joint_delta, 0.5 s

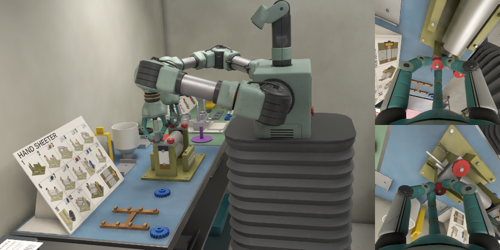R joints 102 46 -100 101 -116 106 101, 505 -259 167, 0 0 -100, -15 99 0, 17, tips 0 -15 145, 19 7 147, -10 -9 137. L joints 106 3 -106 81 -99 92 -80, 503 -56 166, 0 0 -100, -59 -81 0, 21, tips 0 17 145, 15 -11 146, -17 -8 146. Torso joints 388. Base. Camera -51 1418 669, 27 -92 -28, -96 -26 -7

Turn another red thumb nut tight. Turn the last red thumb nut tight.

R492494510499491512590484t501509496i472498486m514506496 L503501495498506499403486t498479489i478521483m527505486 B500500500
